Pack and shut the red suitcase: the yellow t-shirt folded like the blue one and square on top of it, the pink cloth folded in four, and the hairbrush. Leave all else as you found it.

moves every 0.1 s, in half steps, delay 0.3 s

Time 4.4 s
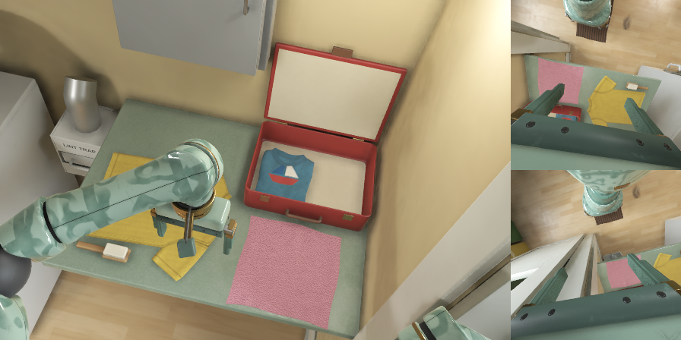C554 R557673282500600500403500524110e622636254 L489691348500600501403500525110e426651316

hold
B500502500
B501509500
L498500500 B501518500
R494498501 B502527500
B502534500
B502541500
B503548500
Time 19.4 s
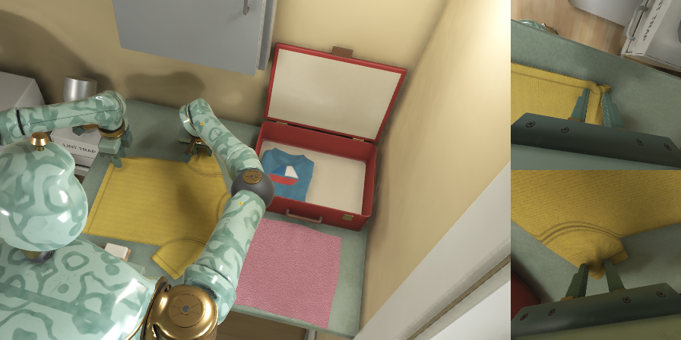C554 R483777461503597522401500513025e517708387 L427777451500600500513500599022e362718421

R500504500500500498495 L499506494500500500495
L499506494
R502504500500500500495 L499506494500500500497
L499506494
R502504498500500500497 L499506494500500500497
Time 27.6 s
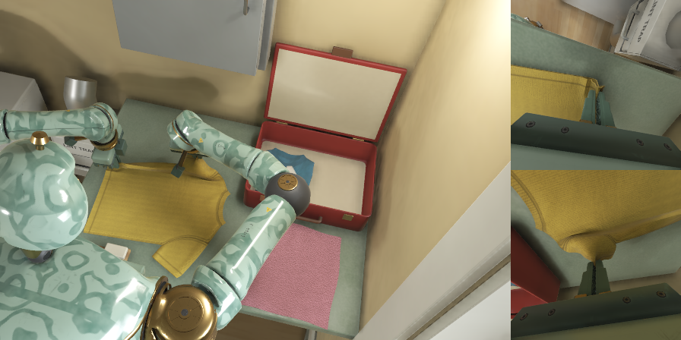C554 R481759445505592538401500513003e534698378 L426772445502599517513483598004e354716420

R496504457509500497500 L498498487514500499500
R495508460508500499500 L498500487514500499500
R496514463508500499500 L498500489513500498500
R496518463508500499500 L498502489513500498500
R496520465508500499500 L498502489511500498500
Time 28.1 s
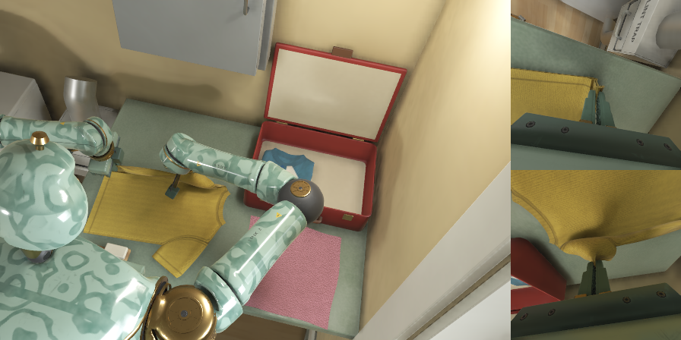C554 R479757433506588547401500513003e540696373 L425771442504595531512469594004e351716419

R495518469506500499500 L499502492510500500500
R495518473504500499500 L499502494510500500500
R496520475504500499500 L499504494510500500500
R498520477 L499504494508500499500
R497518481502500498500e497500504 L499504494506500499500
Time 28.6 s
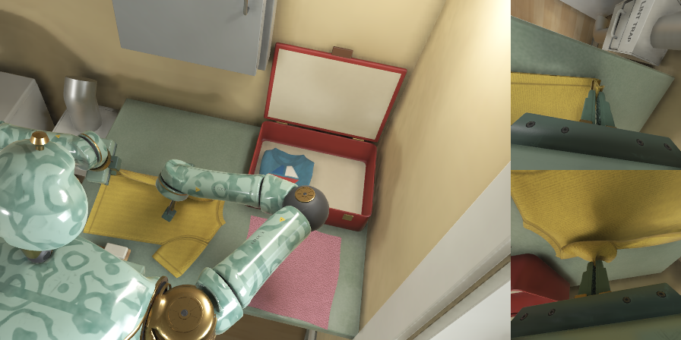C554 R478761423506584553401499513003e542699371 L425772440506591541512459590004e350717418

R499518486502500498500e490484508 L499504494506500499500
R498516487e490472510 L499502496506500499500
R500512490502500500500e486474510 L498502498
Re491480506 L498500498502500500500
R501500496 L500500498
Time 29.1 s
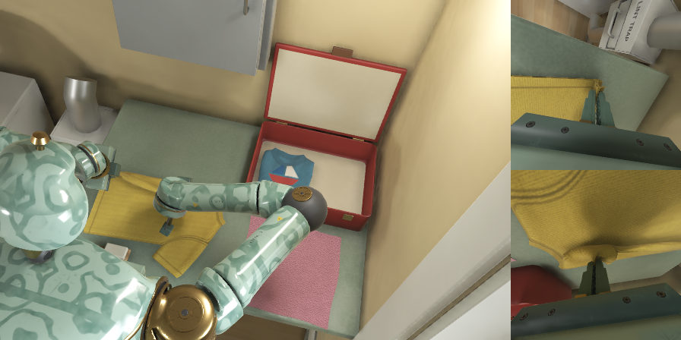C554 R477767418507583556401500513003e541699372 L425773438506588547512452587004e350719418

hold
hold
hold
R499502496
R500504490498500500500
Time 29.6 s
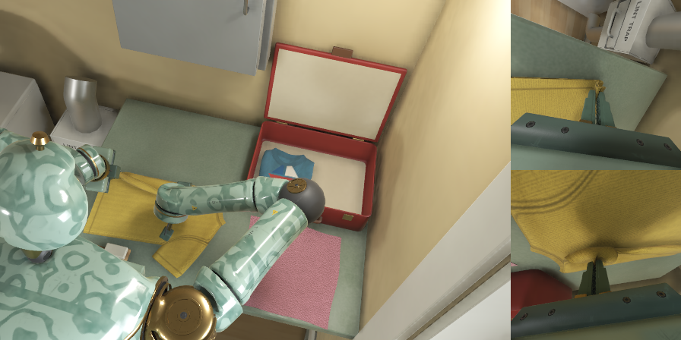C554 R477768417507582557401500513003e540695373 L425773438507587549512451586004e350720418

R499506486 L498500498
R499508486496500499500 L498502498
R499512486494500501500 L498502498
R498512487494500501500 L498502498
R498512489494500501500
R499512492494500501500 L500502498
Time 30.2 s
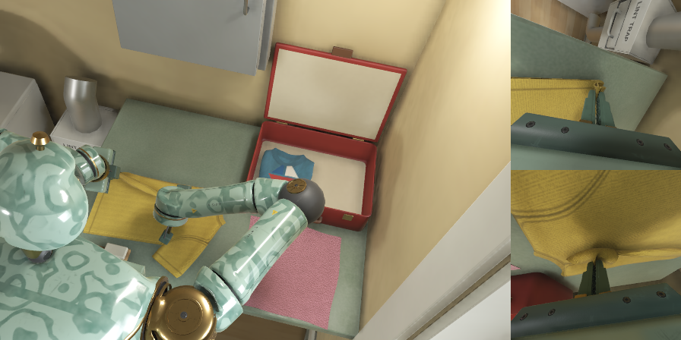C554 R477770415507583555401500513003e539695373 L425773438507587549512451586004e350720418

R499510494494500501500 L500502498
R501508496496500499510
R501504496498500500505 L498500498496500501500
R500500498 L499500496492500501505
R500498500500500500508 L499498496490500500500
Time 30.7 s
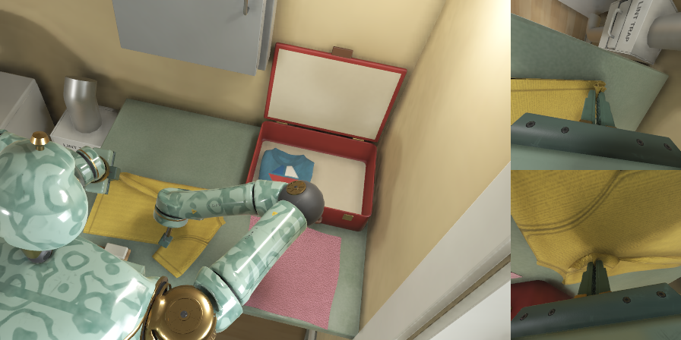C554 R477773412506586550401500513003e540697373 L425774437507587549512451586005e350720417

R500498500500500500516 L499498496487500502509
L501500496487500502500
R500500498500500500507 L501500496487500502514
L499500496487500502500
L499498496490500500500
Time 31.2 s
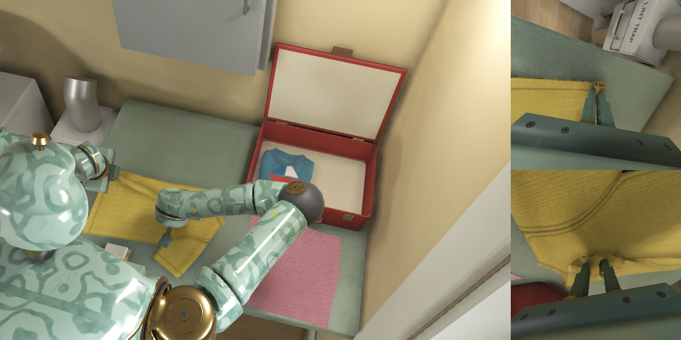C554 R477773412506587550401500513023e540697373 L425774437506590542512457590005e350719418

L501498496494500501500
hold
hold
hold
R498496498498500500500 L500498500496500499500
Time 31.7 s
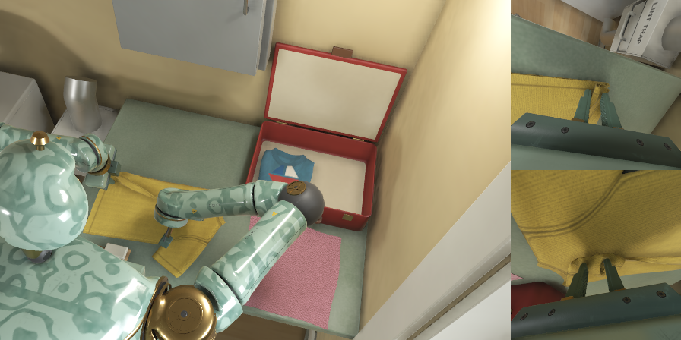C554 R477773412506587550401500513030e540697373 L425774436504594534513466593019e350718418

R498492498498500500503 L500498502492500501500
R498490498496500501500 L499498504487500502500
R499488496496500501500 L500498502484500501500
R499486494496500501503 L500498502479500502500
R499484494494500501500 L500498502477500502500
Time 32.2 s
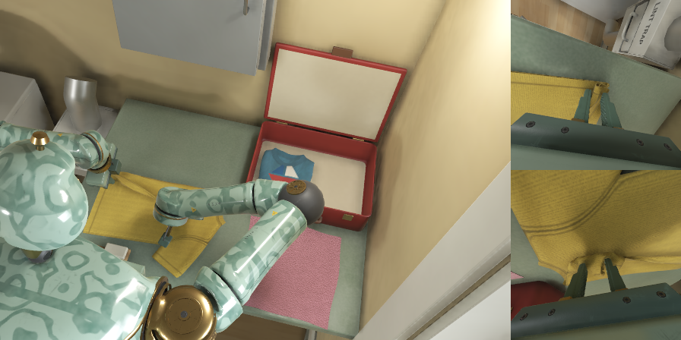C554 R477773412506587549401500513033e540697373 L425774436504595530513470595019e350718418

R499482492492500501500 L502498502475500504500
R499482492492500501500 L502498502473500503500
R500480490492500501500 L500498502471500503500
R497480491490500500500 L500498500471500503500
R498480489487502502500 L500502500479500502500
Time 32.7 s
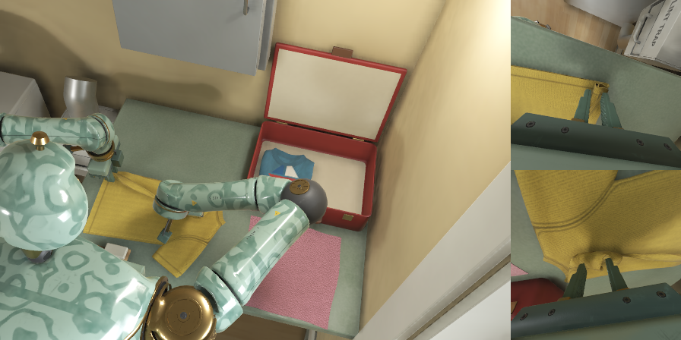C554 R476769410505590543401500513036e540694372 L425774437501600509513491599019e353716419

R498478489487502502500 L500506498489500502500
R498478487489500502500 L499508496
R498478487489500502500 L499506496
R498478487489500502500 L499504496
R498480489490500500500 L499502494
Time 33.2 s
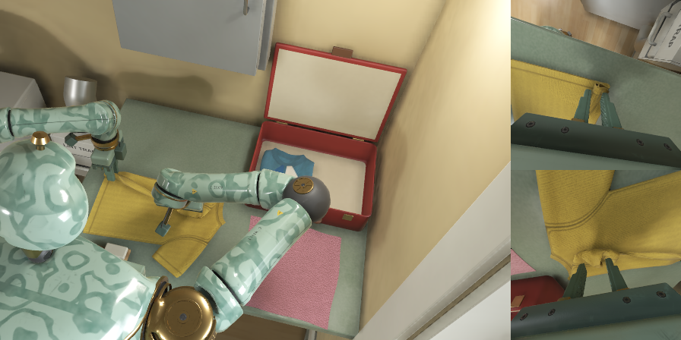C554 R476763408505594534401500513036e541690371 L425774437499600491513509599018e357715420

R498482489490500500500 L497502491
R498482489489500502500 L498500489
R500484490489500502500 L498500487
R500486490492500501500 L499500486
R498488489494500501500 L498500487
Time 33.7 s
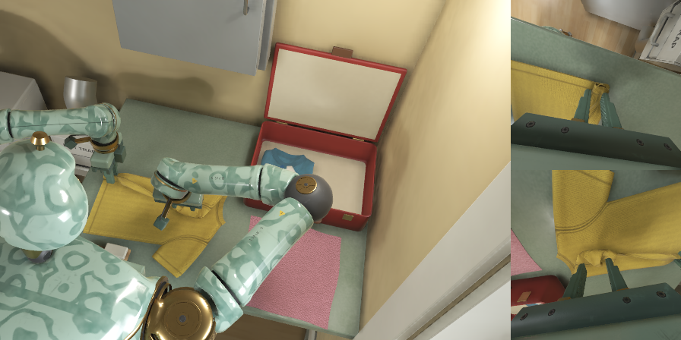C554 R476758405503597525401500513036e541687370 L424775436498600491513509599019e356716420

R497490491494500501500 L498500489
R499492494494500501500 L499500492
R499494496 L499500492
R499496496498500500500
hold
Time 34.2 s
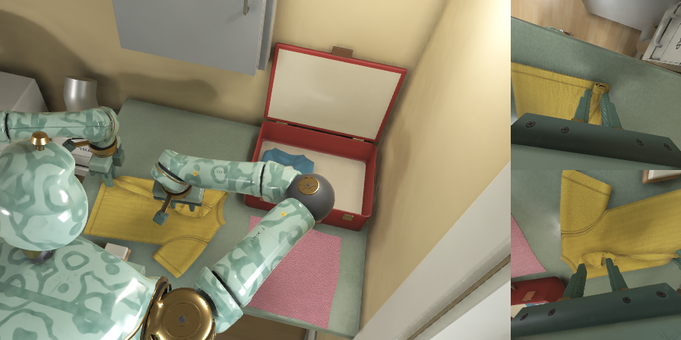C554 R476755402502598518401500513036e542685369 L424775433498600491513509599019e355716420

R500498500
hold
hold
L500500500
L500500502
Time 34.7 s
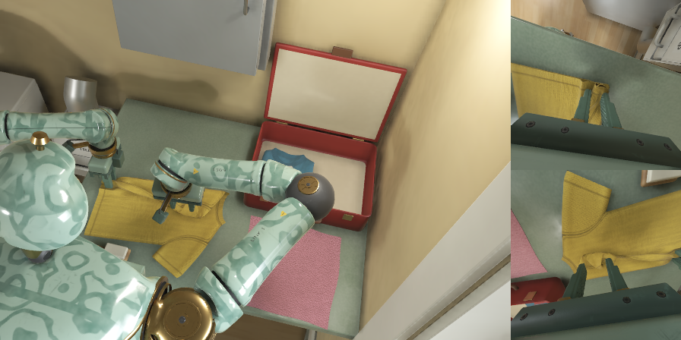C554 R475755402502599517401500513036e542685369 L424775432498600491513509599019e355716420

L501500506
L501500508
L500500510
L500500510
L502500511
L502500511
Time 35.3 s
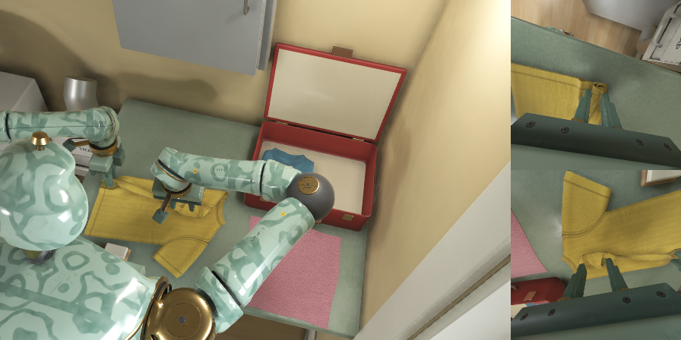C554 R475755402502599517401500513036e542685369 L424775434498600491513509599019e355716420

L502500511
L501500508
L501500506
L501498504
L500492502
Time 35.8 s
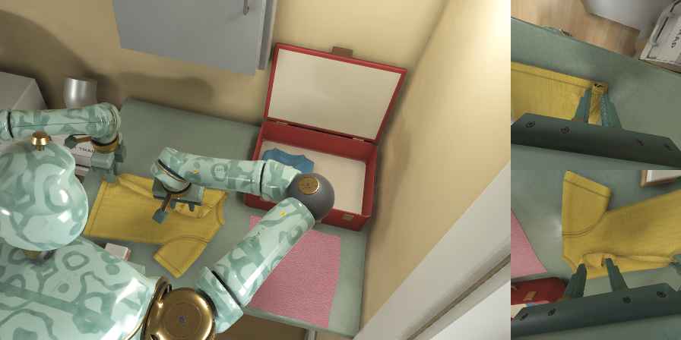C554 R475755402502599517401500513036e542685369 L425776436498600491513509599018e356716420

L500484500
L498476500
L498470500
L500466498
L501464496502500498500
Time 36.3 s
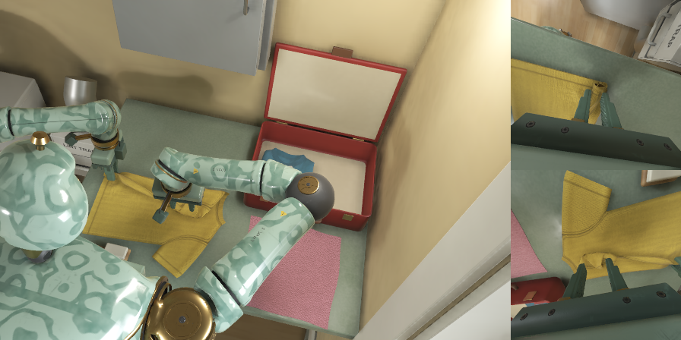C554 R475755402502599517401500513036e542685369 L425773437498600491513509599019e357715421

L499464494504500499500
L498462487504500499500
L497462483506500501500
L496462477506500501500
L496464475504500499500
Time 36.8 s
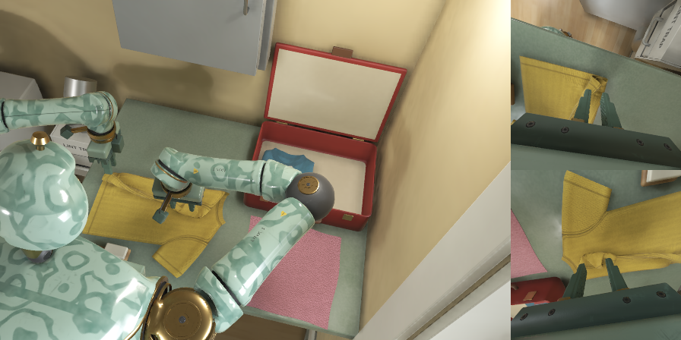C554 R475755402502599517401500513036e542685369 L425764437499600493513507599019e356710421

L497468473504500499500e490486498
L496474475
L498478477502500500500
L498482479502500500500
L497488481502500500500
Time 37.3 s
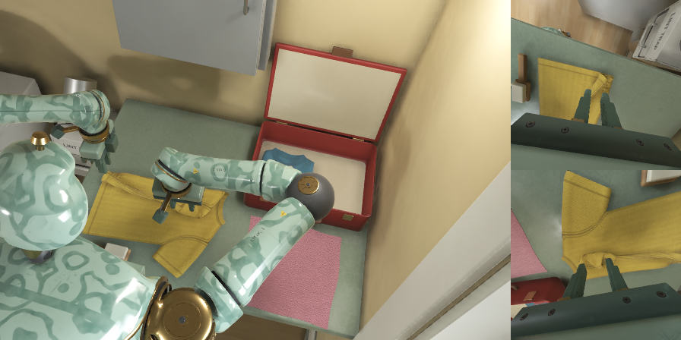C554 R475755402502599517401500513036e542685369 L424755430500600498513502599019e353703421

hold
hold
hold
R500502502498500500500 L500498498
R501506506496500501500 L500498498
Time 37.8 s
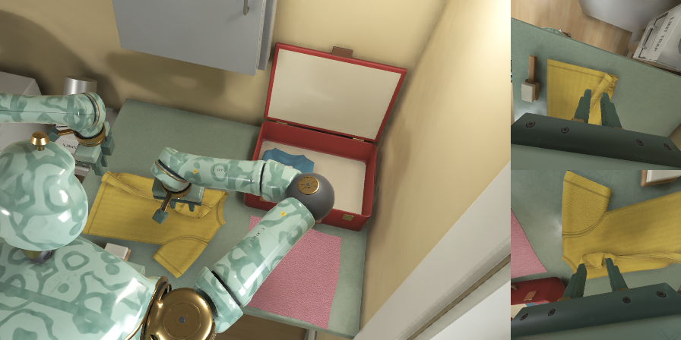C554 R475754402502599517401500513036e542685369 L423752427500600500513500599019e351701421

R502510511494500501500
R503512515492500501500
R503514519489500502500
R504516521487500502500
R504518521487500502500
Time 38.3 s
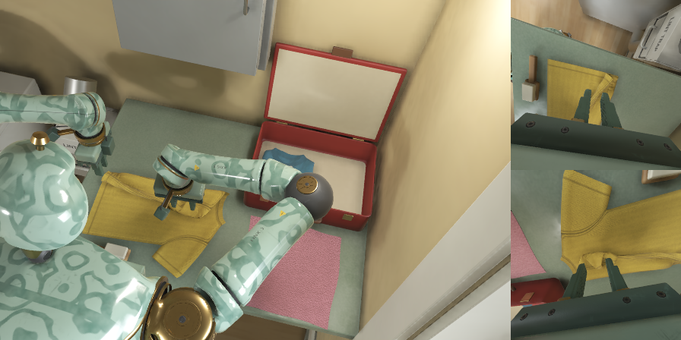C554 R476756404502599513401500513036e541686370 L423752427500600500513500599019e351700421

R504520523486500501497
R504520525486500501500
R504520525487500502500
R504520523487500502500
R504516521488500500500
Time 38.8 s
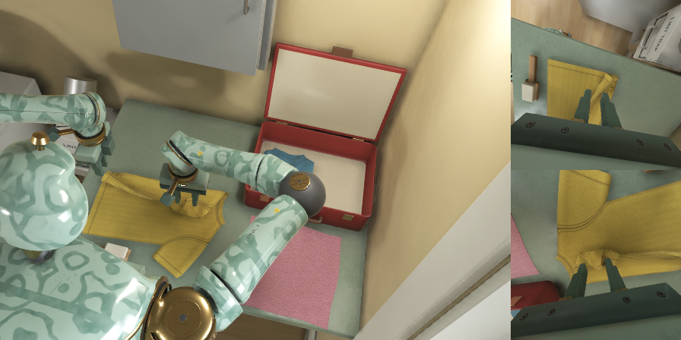C554 R477761410500600501401500513033e539689373 L423752427500600500513500599019e351701421

R505514519490500500500
R503514515492500501500
R502510513494500501500
R502506511494500501500
R501504504
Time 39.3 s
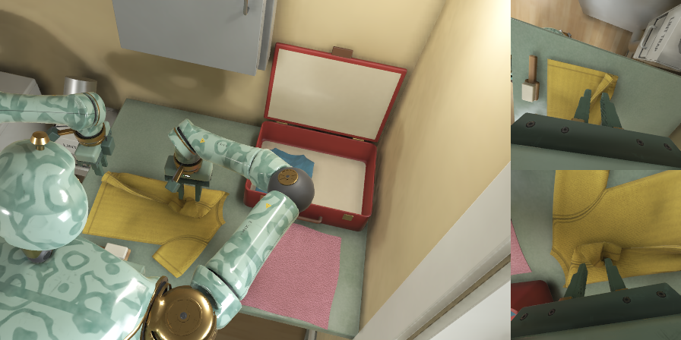C554 R478766416499599489401500513033e534692377 L423752427500600500513500599019e352700421

hold
hold
hold
R500502500
R500508500
R498514500
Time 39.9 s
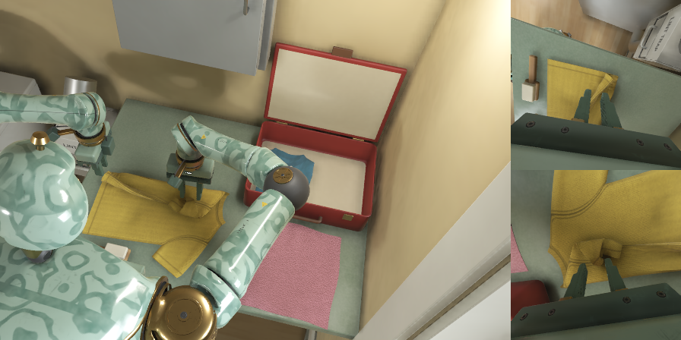C554 R478768418498599486401500513033e532694379 L423752427500600500513500599019e351701421

R498516500
R498518502
R498518502
R498514500
R500510500
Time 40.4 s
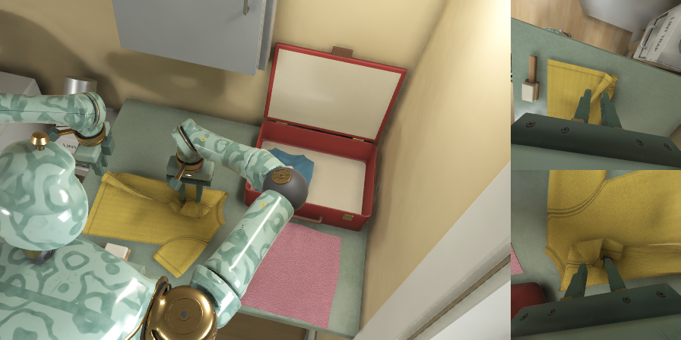C554 R478771418498599486401500513033e532695379 L423752427500600500513500599019e351701421

R500504500
R500502500500500500497
R500500498500500500490
R500498498
hold
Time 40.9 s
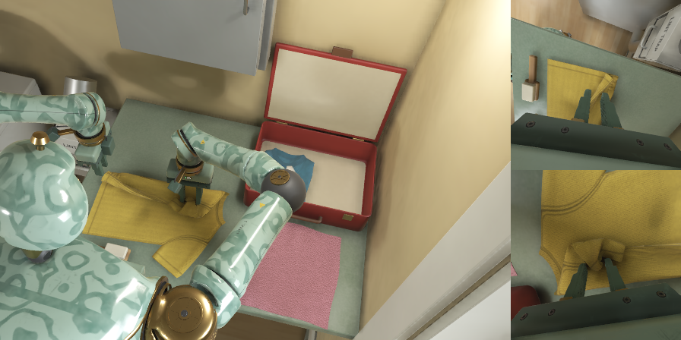C554 R478774418498599486401500513033e531697380 L423752427500600500513500599019e351701421

hold
R498500500500500500493
hold
hold
R500498498
R500498498502500500493
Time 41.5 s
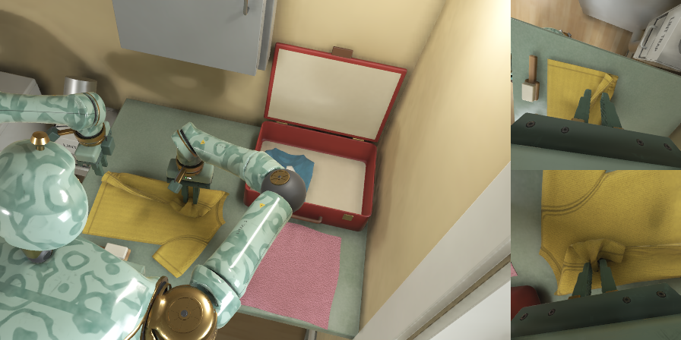C554 R478774418498599486401500513016e531697380 L423752427500600500513500599019e351701421

hold
R500498500500500500500
hold
R500500500500500500495
hold
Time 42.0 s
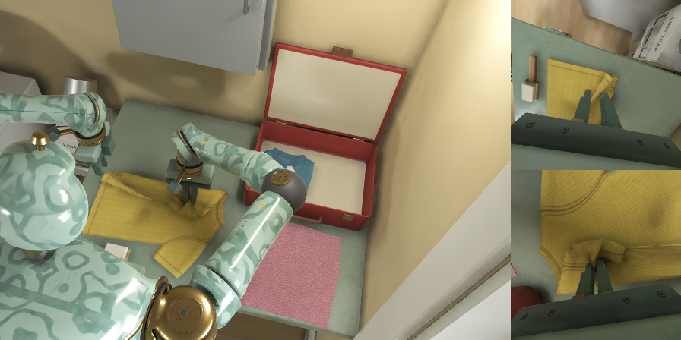C554 R478774418498599486401500513007e531697380 L423752427500600500513500599019e351701421

hold
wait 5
R500490500502500498500
R502482500504500499500
R504476503504500499500
R505472505506500499500
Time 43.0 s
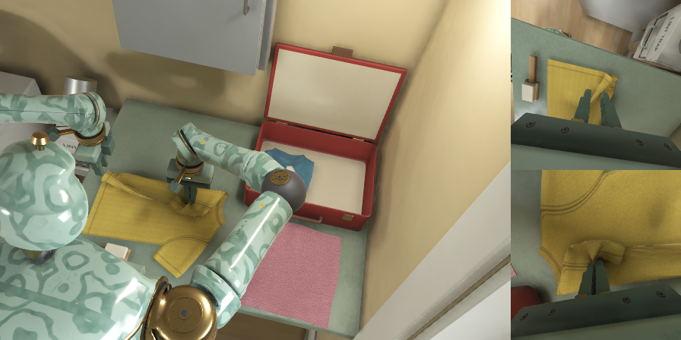C554 R478774418498599486401500513003e531697380 L423752427500600500513500599019e351701421

R506466509508500499500
R508462512508500499500
R508462514508500499500
R507464518511500498500
R506466521513500498500
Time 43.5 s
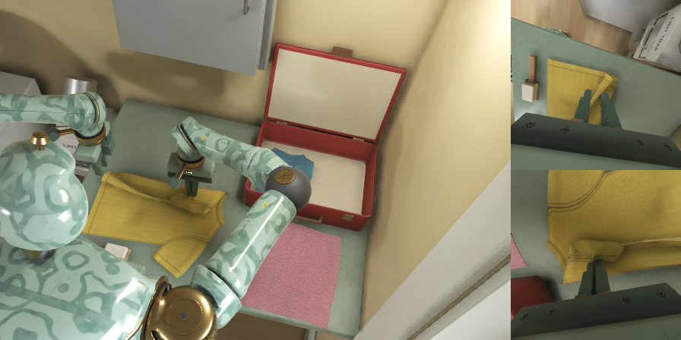C554 R479767420499600492401500513003e533693378 L423752427500600500513500599019e351701421

R508468526513500498500
R509472528514500499500
R509472532514500499500
R508474536514500499500
R507478538513498498500
